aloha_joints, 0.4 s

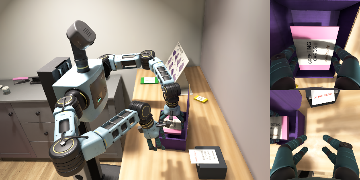R joints 96 69 -94 128 -98 73 -29, 447 -198 976, 31 17 -94, 3 -99 -17, 40, tips 19 -28 131, 19 28 131, -19 28 131, -19 -28 131. L joints 97 7 -103 75 -82 85 -116, 496 1 925, 0 9 -100, -100 3 0, 94, tips 18 54 131, 19 -56 132, -19 -56 132, -19 54 132. Torso joints 681. Base. Camera 526 -848 1643, -21 84 -51, 98 19 -9
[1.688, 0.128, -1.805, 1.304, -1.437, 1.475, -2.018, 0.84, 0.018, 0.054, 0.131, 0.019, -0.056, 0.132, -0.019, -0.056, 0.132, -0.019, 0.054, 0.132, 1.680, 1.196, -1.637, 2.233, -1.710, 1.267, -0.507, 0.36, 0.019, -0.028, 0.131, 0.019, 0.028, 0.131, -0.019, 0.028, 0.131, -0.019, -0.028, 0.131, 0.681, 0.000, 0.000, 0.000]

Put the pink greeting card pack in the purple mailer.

[1.596, 0.107, -1.859, 1.267, -1.501, 1.387, -2.019, 0.70, 0.018, 0.041, 0.132, 0.019, -0.036, 0.133, -0.019, -0.036, 0.134, -0.019, 0.037, 0.134, 1.680, 1.197, -1.637, 2.234, -1.710, 1.267, -0.507, 0.36, 0.019, -0.028, 0.131, 0.019, 0.029, 0.130, -0.019, 0.029, 0.131, -0.019, -0.028, 0.131, 0.681, 0.000, 0.000, 0.000]
